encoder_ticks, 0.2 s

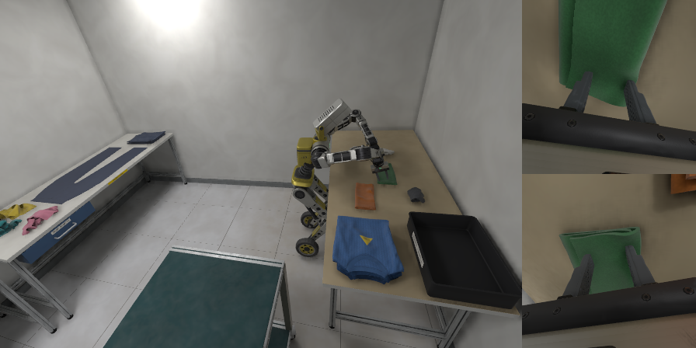R joints 114 21 -125 103 -94 56 -8, 491 -81 832, 34 0 -94, -94 0 -34, 46. L joints 112 30 -122 106 -98 59 -12, 489 116 831, 35 -1 -94, -94 1 -35, 46. Torso joints 299. Base. Camera 148 -1687 1913, -29 79 -54, 96 26 -13
3350,2292,626,3220,980,2691,1954,46,3324,2387,655,3259,933,2719,1912,46,299,0,0,2048

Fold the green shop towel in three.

3343,2288,629,3204,1000,2697,1933,46,3326,2386,658,3254,945,2726,1902,46,299,0,0,2048
